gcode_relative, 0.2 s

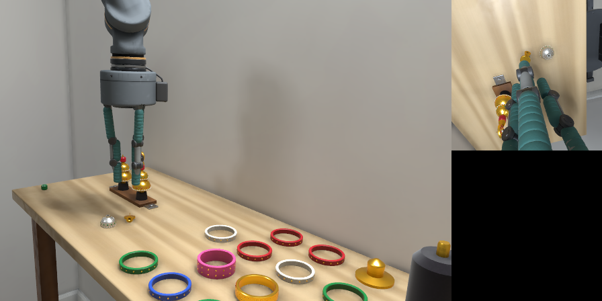R 458 -250 91, 0 0 -100, -88 -47 0, 30. Base. Camera 98 -905 309, 67 71 -22, 74 -68 4

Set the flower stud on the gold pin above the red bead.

G91 G1 X-0.7 Y-1.4 Z-30.5 A0.2 B0.2 C-0.5 S30.4
